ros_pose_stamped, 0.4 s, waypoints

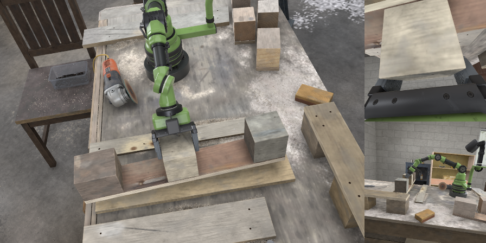R 532 6 159, 53 3 -85, -7 100 -1, 89. Camera 1136 49 921, -68 -2 -74, 11 99 -13
pose: {position: {x: 0.5323, y: 0.0059, z: 0.1586}, orientation: {x: -0.036, y: 0.961, z: 0.004, w: 0.275}}
gripper: {position: 0.0889}

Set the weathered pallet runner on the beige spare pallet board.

pose: {position: {x: 0.5485, y: 0.0094, z: 0.1188}, orientation: {x: -0.001, y: 0.961, z: 0.005, w: 0.275}}
gripper: {position: 0.0790}
